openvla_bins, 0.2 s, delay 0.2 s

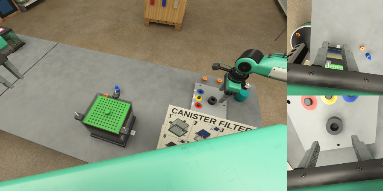R 383 -5 662, 0 57 82, 35 -77 53, 66. L -404 -48 417, 0 57 82, 30 -78 55, 28. Base. Camera 636, 0 -56 -83

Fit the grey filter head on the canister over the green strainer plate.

127 139 144 128 128 128 154 128 128 128 128 128 128 65 128 128 128
